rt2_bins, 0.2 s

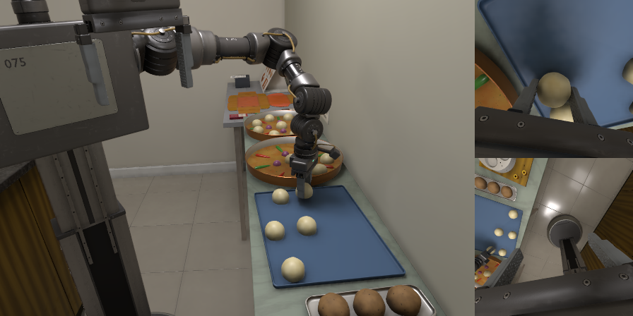R 481 64 487, 0 0 -100, 0 -100 0, 110. L 312 568 41, 0 0 -100, 40 -92 0, 51. Base. Camera 909 -89 578, -74 51 -43, 59 80 -6

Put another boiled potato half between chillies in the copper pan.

0 128 128 128 128 128 128 0 109 140 150 128 128 128 139 128 128 128
